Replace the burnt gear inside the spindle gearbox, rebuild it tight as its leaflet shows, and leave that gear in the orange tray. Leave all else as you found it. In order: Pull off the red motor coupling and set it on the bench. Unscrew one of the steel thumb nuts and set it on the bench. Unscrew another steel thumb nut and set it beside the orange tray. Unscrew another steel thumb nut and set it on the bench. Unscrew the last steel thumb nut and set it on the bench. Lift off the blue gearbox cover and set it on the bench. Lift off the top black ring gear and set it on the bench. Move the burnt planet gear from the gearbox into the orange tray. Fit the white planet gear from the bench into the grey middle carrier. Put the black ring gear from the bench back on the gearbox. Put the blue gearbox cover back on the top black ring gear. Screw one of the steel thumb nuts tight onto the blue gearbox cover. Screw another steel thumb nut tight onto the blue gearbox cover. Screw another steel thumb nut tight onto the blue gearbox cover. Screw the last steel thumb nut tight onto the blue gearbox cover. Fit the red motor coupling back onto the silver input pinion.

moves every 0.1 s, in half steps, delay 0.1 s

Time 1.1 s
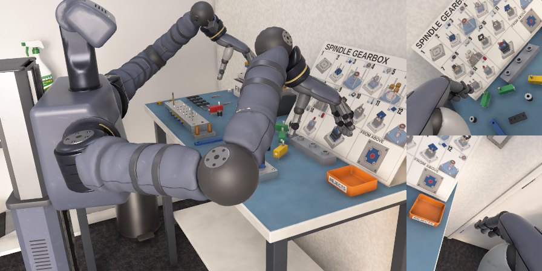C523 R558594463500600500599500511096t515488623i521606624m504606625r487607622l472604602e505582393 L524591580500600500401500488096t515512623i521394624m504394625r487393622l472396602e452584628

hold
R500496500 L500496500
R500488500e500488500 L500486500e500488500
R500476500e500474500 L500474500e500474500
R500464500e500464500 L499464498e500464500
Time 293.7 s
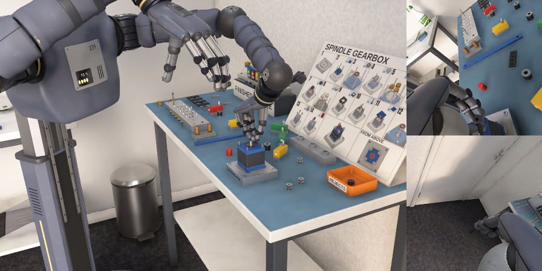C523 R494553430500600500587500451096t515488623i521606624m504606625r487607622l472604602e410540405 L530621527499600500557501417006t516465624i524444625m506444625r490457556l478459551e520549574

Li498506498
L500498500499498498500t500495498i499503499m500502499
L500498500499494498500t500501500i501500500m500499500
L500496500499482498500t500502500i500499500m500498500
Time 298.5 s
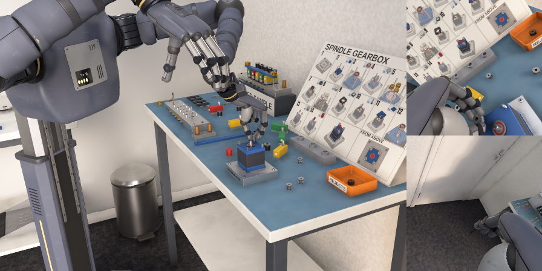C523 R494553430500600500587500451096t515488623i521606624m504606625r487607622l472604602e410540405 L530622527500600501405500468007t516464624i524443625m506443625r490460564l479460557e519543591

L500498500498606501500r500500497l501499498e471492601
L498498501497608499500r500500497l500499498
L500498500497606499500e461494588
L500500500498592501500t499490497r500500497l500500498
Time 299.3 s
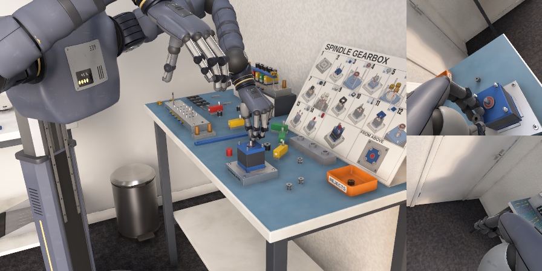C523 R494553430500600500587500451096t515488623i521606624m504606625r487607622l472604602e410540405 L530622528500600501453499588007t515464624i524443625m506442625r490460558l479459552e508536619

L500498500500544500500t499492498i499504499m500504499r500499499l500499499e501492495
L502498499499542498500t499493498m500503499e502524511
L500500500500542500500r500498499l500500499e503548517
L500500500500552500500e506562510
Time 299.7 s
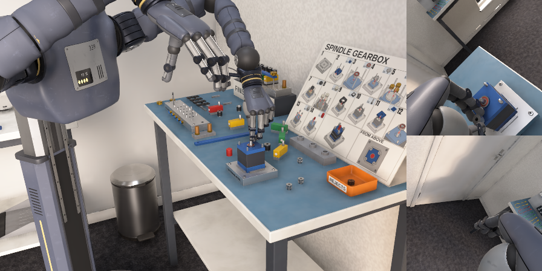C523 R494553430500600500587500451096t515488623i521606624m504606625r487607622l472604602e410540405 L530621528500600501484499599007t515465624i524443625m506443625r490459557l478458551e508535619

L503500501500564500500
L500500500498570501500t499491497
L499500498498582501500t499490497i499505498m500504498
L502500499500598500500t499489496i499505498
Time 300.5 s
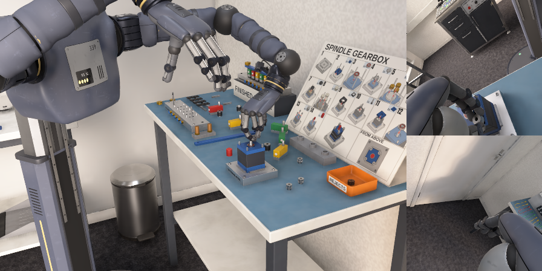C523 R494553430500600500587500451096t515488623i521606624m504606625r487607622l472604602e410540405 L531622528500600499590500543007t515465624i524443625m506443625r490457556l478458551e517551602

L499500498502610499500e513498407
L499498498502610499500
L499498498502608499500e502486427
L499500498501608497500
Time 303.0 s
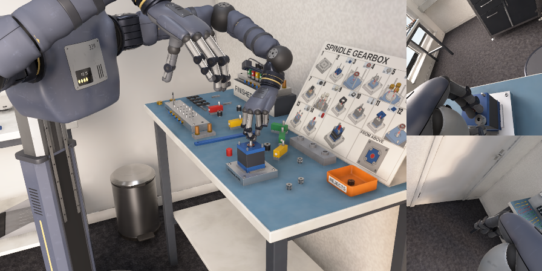C523 R494553430500600500587500451096t515488623i521606624m504606625r487607622l472604602e410540405 L531620528500600501558499582016t515468624i524437626m506437626r490460563l478460558e514548612

L497500499497426499500r500500502l501500501e477472539
L498500501499432498500r500500502
L498498501500438500500
L497498499500444500500e491486512
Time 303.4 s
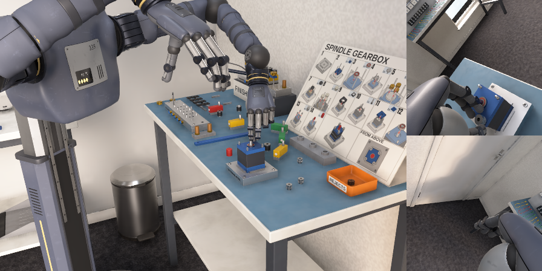C523 R494553430500600500587500451096t515488623i521606624m504606625r487607622l472604602e410540405 L531621528500600501499499600016t515468624i524437626m506437626r490460565l479461559e508543621

L497500499500446500500e494508513
L497500499500446500500e497526511
L499500498500438500500e500544507
L500500500502428499500e505546501
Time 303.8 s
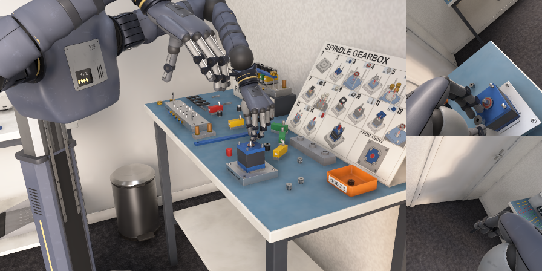C523 R494553430500600500587500451096t515488623i521606624m504606625r487607622l472604602e410540405 L530620528499600500459499591016t515468624i524437626m506437626r490460566l479461559e507543623

L503500501502422499500
L503498498499410498500
L501500497499398498500
L501500497502394499500e543510408
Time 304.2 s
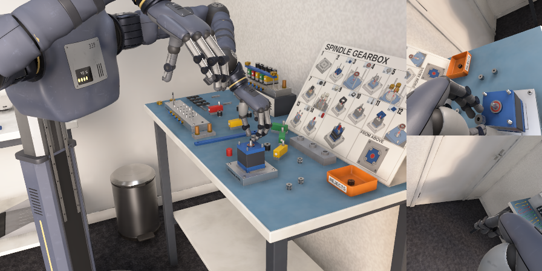C523 R494553431500600500587500451096t515488623i521606624m504606625r487607622l472604602e410539405 L530620528499600500414499552016t515468624i524437626m506437626r490460566l479461559e510551619

L501502497503392501500
L499500498503392501500e532512393
L497502499503392501500e524510398
L499502498503392501500e519488401
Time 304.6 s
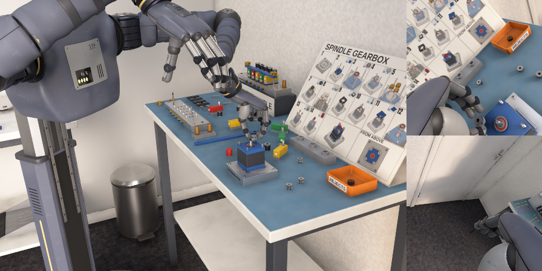C523 R494553430500600500587500451096t515488623i521606624m504606625r487607622l472604602e410540405 L530621528499600499404499473016t515468624i524437626m506437626r490460566l479461559e518554599

Re500496500 L497504499503398501500e509460409
L500502500503422501500e503456433
L500502500503452501500e500474461
L500500500503476501500
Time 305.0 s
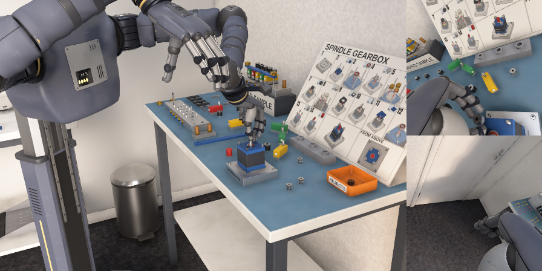C523 R494553430500600500587500451096t515488623i521606624m504606625r487607622l472604602e410540405 L530621527500600499446500416016t515468624i524437626m506437626r490460566l479461559e520549581

L499500503
hold
hold
L500500500500502500500t500497501i500506500m500505500
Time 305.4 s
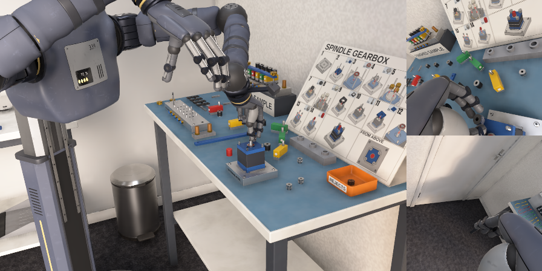C523 R494553431500600500587500451096t515488623i521606624m504606625r487607622l472604602e410540405 L530621528500600500455501411016t515468624i524437626m506437626r490460566l479461559e520548579

L500500500500506500500t500496501
L500500500498516501500t500495500i499507500m500506500
L500500500498530501500t500497499i499503499m500501499
L500500500500560500500t500494498i499504498m500503498r500500499e497480527
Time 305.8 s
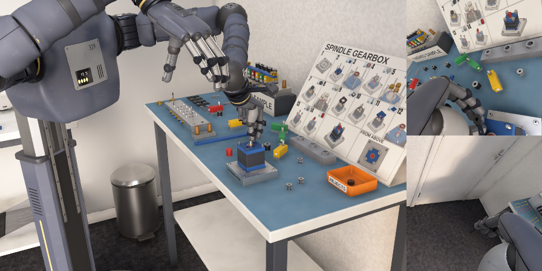C523 R494553430500600500587500451096t515488623i521606624m504606625r487607622l472604602e410540405 L530622527500600500450500414010t515466625i524442626m506441626r490460566l479461559e520547580

L500500500500590500500t500489496i499506497m500504497r500500497l500500498
L498498501500604500500t500487496i499506498m500505498e491476572
L499498503500608500500m500505498r500500497l501500497
L499498503500608500500r500500497e478486596
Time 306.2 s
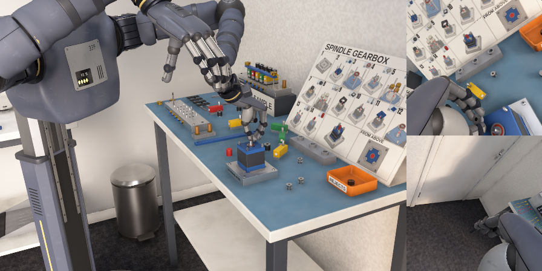C523 R494553430500600500587500451096t515488623i521606624m504606625r487607622l472604602e410540405 L530622527500600500409500458007t516465624i524443625m506442625r490460564l479461558e519543590

L498500501498608501500r500500497l501500498
L500500500498608501500r500500497l500500498e462516610
L500498500498604501500
L500498500497590499500r500499497l500500498
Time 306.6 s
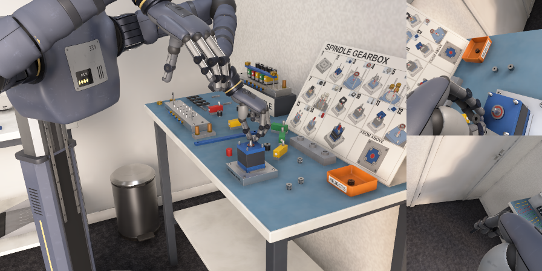C523 R494553430500600500587500451096t515488623i521606624m504606625r487607622l472604602e410540405 L530622528499600501408499539007t516464624i524443626m506442625r490460560l479461555e513543612

L500500500498578501500e478488538
L500500500498570501500l500499498
L500498500498562501500
L500498500500554500500r499499499
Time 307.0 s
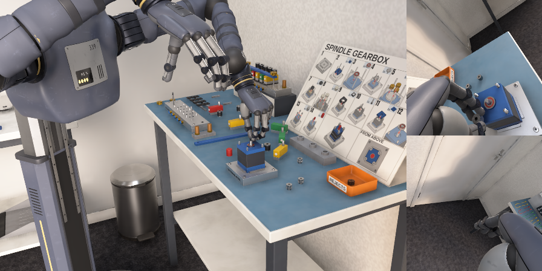C523 R494553430500600500587500451096t515488623i521606624m504606625r487607622l472604602e410540405 L530622528500600501448499586007t516464624i524443626m506442625r490459558l479460553e508541622

L502498499499550498500t499491497l500499499e502506496
L502498499499550498500t498492497i499504498m500504498r500499499
L500500500500554500500r500499499l500499499
L500500500500560500500r500498499
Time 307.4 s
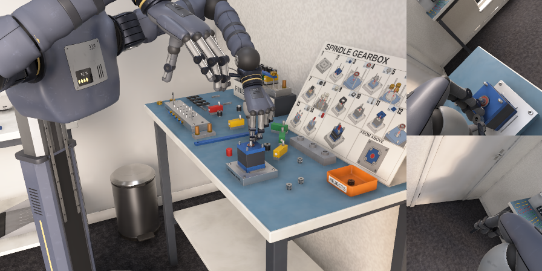C523 R494553430500600500587500451096t515488623i521606624m504606625r487607622l472604602e410540405 L530622528500600501485499599007t516465624i524443625m506442625r490459557l478459551e508541621

L500498500500566500500t499490497i499505499
L500498500498574501500t499489496m500505498
L499498498498590501500i499506498
L499500498500602500500e535518422
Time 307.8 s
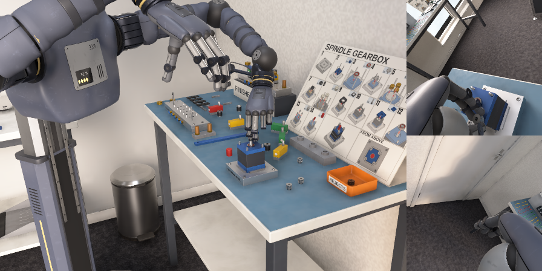C523 R494553430500600500587500451096t515488623i521606624m504606625r487607622l472604602e410540405 L531622528500600500535500594007t516464624i524443626m506442625r490457556l478458551e511548617

L499500498500608500500
L499498498500608500500e530506404
L499498498502608499500
L499498498502610499500e514496406
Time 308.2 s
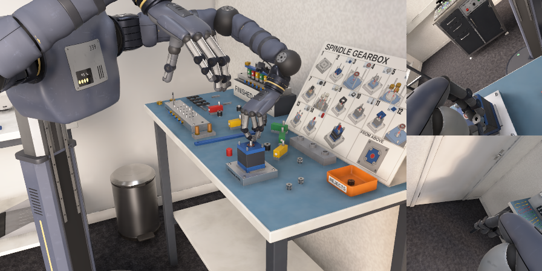C523 R494553430500600500587500451096t515488623i521606624m504606625r487607622l472604602e410540405 L531622528500600499591501541007t516465624i525444625m506443625r490457556l478458551e518551599

L499498498502608499500
L499498498502608499500e504492424
L497498499501610497500
L498498501501598497500e499482454
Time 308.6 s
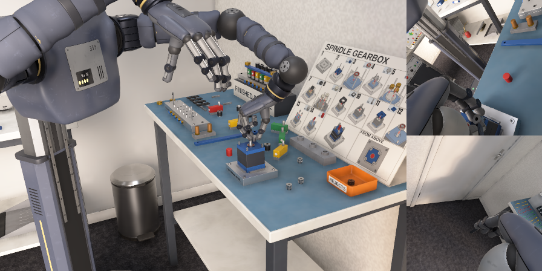C523 R494553430500600500587500451096t515488623i521606624m504606625r487607622l472604602e410540405 L531622527499600499592501461006t516465624i525444625m506443625r490457556l478458551e520551581

L500498500502570499500
L500498500503540498500
L500498500501518497500
hold
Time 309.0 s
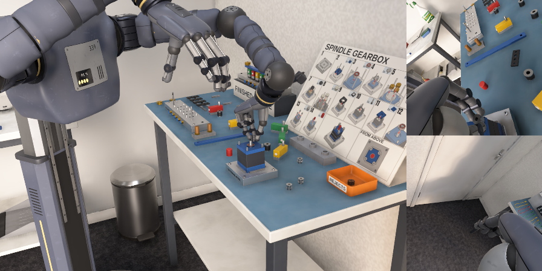C523 R494553430500600500587500451096t515488623i521606624m504606625r487607622l472604602e410540405 L530622527499600500558501419006t516465624i525444625m506443625r490457556l478458551e520549574

hold
hold
hold
hold
L498496501
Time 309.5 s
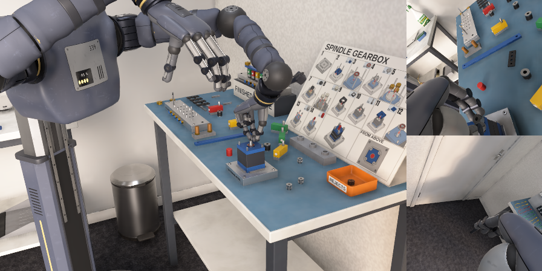C523 R494553430500600500587500451096t515488623i521606624m504606625r487607622l472604602e410540405 L531622527499600500556500417006t516465624i525444625m506443625r490457556l478458551e520549574

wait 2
L498494501500498500500t499493498i499503499m500503499
L498494501500494500500t500499500i500501500m500501500
L498492501502482499500t500501500i500499500m500499500
L498492501502466499500t500502500i500498500m500498500
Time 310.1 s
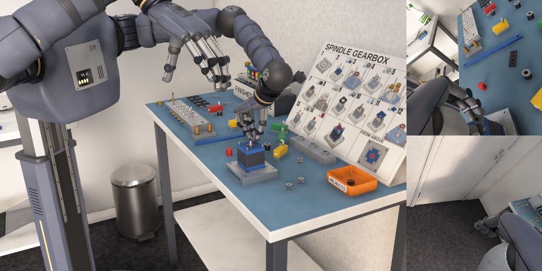C523 R494553430500600500587500451096t515488623i521606624m504606625r487607622l472604602e410540405 L531621527499600500558500419008t516465624i525443625m507442625r490457556l478458551e520549574

L500496500499434498500t500503500i500497500m500496500e501504525
L501500502499406498500m500497500
L502500503500396500500t500501500i500498500e499508561
L499500503498394501500i499497500m500499500r500502504l500501503
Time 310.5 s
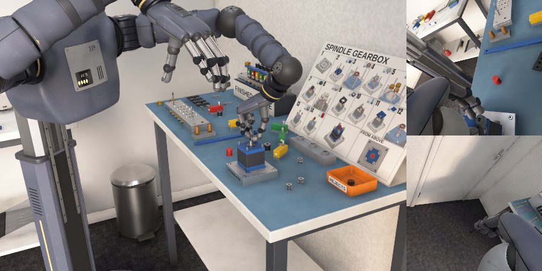C523 R494553430500600500587500451096t515488623i521606624m504606625r487607622l472604602e410540405 L530620527501600500589500454014t516469624i525440626m507439625r490457556l478458551e520550580

L499500503498392501500r500501503e491504584
L499500503500392500500r500502507l501502506
L500498500499392498500r500501505e478496596
L498500501497392499500t499500500r500500504l500500503
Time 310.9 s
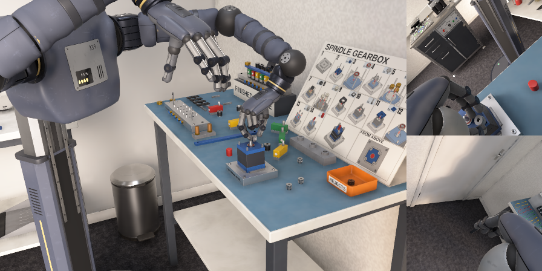C523 R494553430500600500587500451096t515488623i521606624m504606625r487607622l472604602e410540405 L531620528500600501594500534016t516469624i524437626m507438625r490459560l478460555e518551597

L499500503497394499500r500500502l500500502e466488592
L499500503500396500500r500500502
L497498499499410498500e471478557
L497500499499424498500r500501501l501500501e477466536
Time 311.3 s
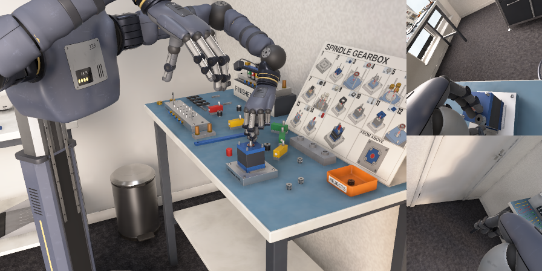C523 R494553431500600500587500451096t515488623i521606624m504606625r487607622l472604602e410540405 L531620528500600501540499591016t515469624i524437626m507438625r490459565l478461559e512548616

L499500498499432498500
L497500499497440499500
L496500500498444501500
L498500501501446502500e494500510
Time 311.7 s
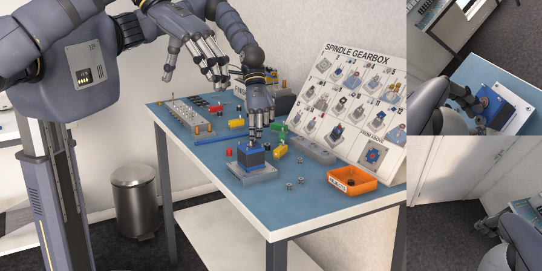C523 R494553430500600500587500451096t515488623i521606624m504606625r487607622l472604602e410540405 L530620528500600501489500599016t515469624i524437626m507438625r490460566l479461559e508541622

L499500498500448500500e496530514
L500500500500440500500e498540513
L500498500500430500500e504546502
L502500499501424497500e513552486
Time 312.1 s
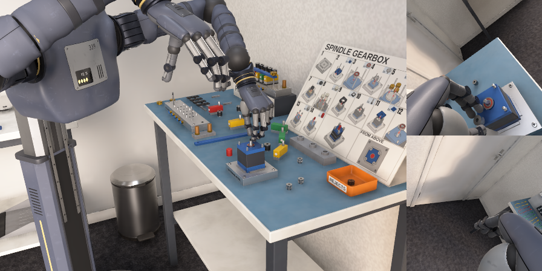C523 R494553430500600500587500451096t515488623i521606624m504606625r487607622l472604602e410540405 L530620528499600501449499586017t515469624i524437626m507438625r490460566l479461559e507545624

L502500499501412497500
L501500497500398500500
L501498497500392500500
L501500497502392499500e542504397
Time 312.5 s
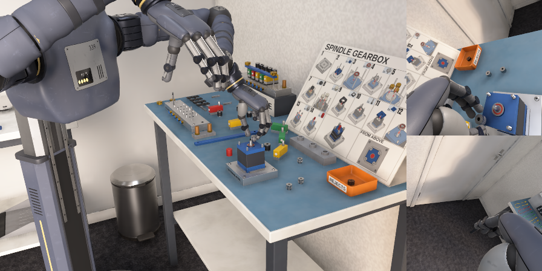C523 R494553431500600500587500451096t515488623i521606624m504606625r487607622l472604602e410540405 L530620528499600500407500536017t515469624i524437626m507438625r490460566l479461559e512553616

L499502498503392501500e535500389
L499502498503392501500e526506397
L499504498503394501500e519488401
Re500502500 L500504500504396502500e511462408
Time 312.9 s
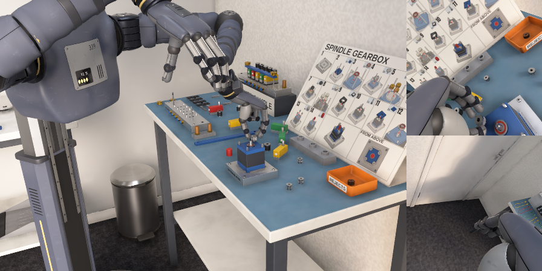C523 R494553430500600500587500451096t515488623i521606624m504606625r487607622l472604602e410540405 L530620527500600499410499456017t515469624i524437626m507438625r490460566l479461559e519555595

L500502500503420501500e504456431
L499502498503448501500e501474458
L498500501501474502500
L499500503501492502500
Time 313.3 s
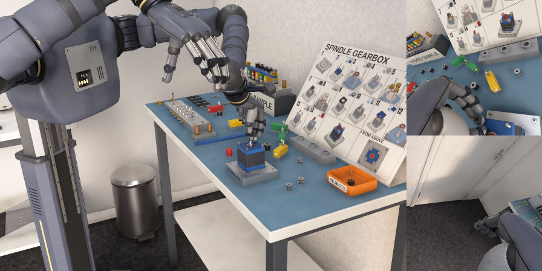C523 R494553430500600500587500451096t515488623i521606624m504606625r487607622l472604602e410540405 L530621527500600500451500413017t515469624i524437626m507438625r490460566l479461559e520548580

hold
hold
hold
hold
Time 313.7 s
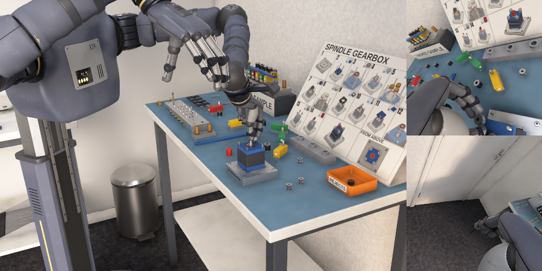C523 R494553431500600500587500451096t515488623i521606624m504606625r487607622l472604602e410540405 L530621528500600500455500411017t515469624i524437626m507438625r490460566l479461559e520548579

hold
L502500499
hold
hold
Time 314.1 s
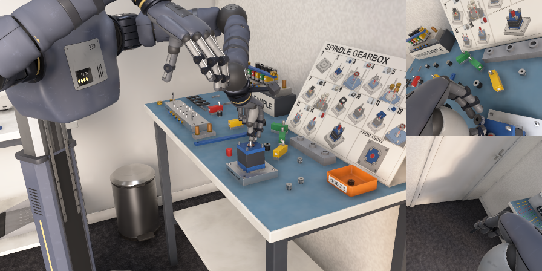C523 R494553430500600500587500451096t515488623i521606624m504606625r487607622l472604602e410540405 L530621527500600500454500411017t515469624i524437626m507438625r490460566l479461559e520548579

hold
L498500501500502500500t500495500i500506500m500505500
L498500501500506500500
L500500500500514500500t500495500i500506500m500506500e500490507
L500500500500528500500t500499499i499502499m500502499
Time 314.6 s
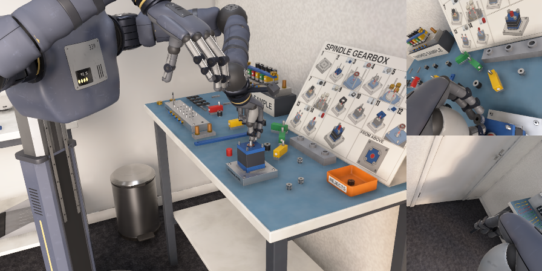C523 R494553430500600500587500451096t515488623i521606624m504606625r487607622l472604602e410540405 L530622527500600501453500412010t515466625i524441626m507441626r490460566l479461559e520548579

L500500500500560500500t501494498i499503498m499503498l500500499
L500500500498590501500t501489496i499505498m499505497r500500497l500500497e496476556
L498500501498604501500
L499500503499608498500t500489497i499505499r500500497l501500497e485480585
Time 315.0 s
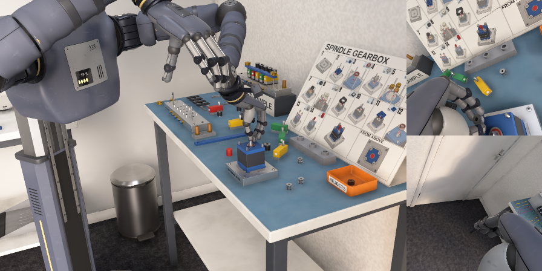C523 R494553430500600500587500451096t515488623i521606624m504606625r487607622l472604602e410540405 L530622527499600500420500441008t516465624i524442625m506442625r490460565l479461558e520545586

L499498503499608498500i499505498r500500497
L500498500498608501500l500500498e469492602
L500500500498608501500t498490497r500500497l500500498
L500498500498604501500e463496587
